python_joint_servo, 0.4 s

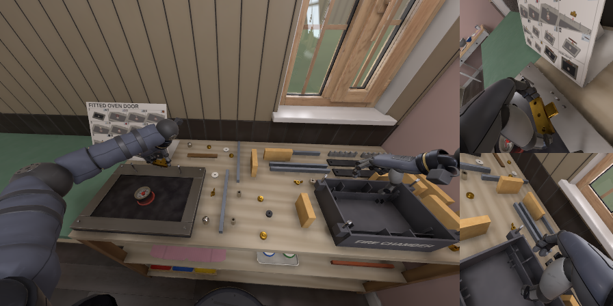R joints 54 81 -50 101 97 -61 -20, 508 -401 185, 0 0 -100, 82 57 0, 63, tips 15 8 124, 23 86 126, 6 86 125, -10 40 66, -21 39 60. L joints 71 50 -75 91 46 -110 117, 562 387 112, -1 0 -100, -11 -99 0, 67, tips 15 -5 125, 23 -86 125, 6 -86 125, -10 -42 56, -22 -42 51. Torso joints 660. Base. Head 8 42. Camera 133 12 598, 73 11 -67, 14 -99 0
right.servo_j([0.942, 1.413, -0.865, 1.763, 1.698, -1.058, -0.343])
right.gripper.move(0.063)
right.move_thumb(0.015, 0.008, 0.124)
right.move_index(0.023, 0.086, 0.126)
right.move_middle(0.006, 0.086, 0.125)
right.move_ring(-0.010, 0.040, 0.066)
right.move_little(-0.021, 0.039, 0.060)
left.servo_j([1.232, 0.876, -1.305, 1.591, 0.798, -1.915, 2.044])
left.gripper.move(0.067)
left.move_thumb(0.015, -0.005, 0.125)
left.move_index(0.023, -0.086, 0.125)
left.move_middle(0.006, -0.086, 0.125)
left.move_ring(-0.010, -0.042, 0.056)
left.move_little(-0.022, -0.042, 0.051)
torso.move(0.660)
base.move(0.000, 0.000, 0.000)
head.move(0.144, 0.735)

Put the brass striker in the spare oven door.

right.servo_j([0.941, 1.416, -0.865, 1.764, 1.701, -1.056, -0.345])
right.move_thumb(0.015, 0.007, 0.124)
left.servo_j([1.207, 0.781, -1.293, 1.285, 0.758, -1.845, 2.066])
left.gripper.move(0.052)
left.move_thumb(0.016, -0.028, 0.123)
left.move_index(0.023, -0.076, 0.125)
left.move_middle(0.006, -0.075, 0.123)
left.move_ring(-0.010, -0.042, 0.057)
left.move_little(-0.021, -0.042, 0.051)
